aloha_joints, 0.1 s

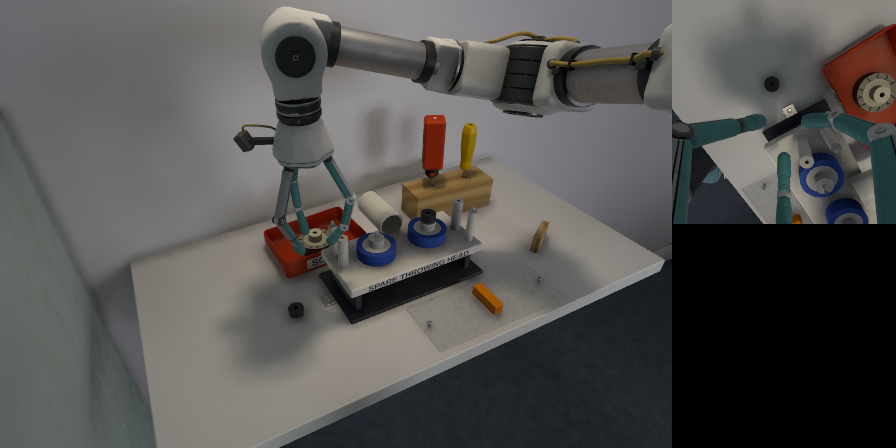R joints 54 55 -45 96 -110 105 -46, 512 -309 153, 0 -1 -100, -24 -97 1, 43, tips 0 -28 199, 24 14 200, -25 14 199. Torso joints 439. Base. Camera 260 207 586, 31 -75 -58, -94 -35 -4
[0.944, 0.963, -0.785, 1.670, -1.915, 1.840, -0.808, 0.25, 0.000, -0.028, 0.199, 0.024, 0.014, 0.200, -0.025, 0.014, 0.199, 0.439, 0.000, 0.000, 0.000]

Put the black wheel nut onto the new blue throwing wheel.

[0.923, 0.873, -0.834, 1.584, -1.990, 1.763, -0.838, 0.25, 0.000, -0.027, 0.199, 0.024, 0.014, 0.200, -0.024, 0.014, 0.199, 0.439, 0.000, 0.000, 0.000]
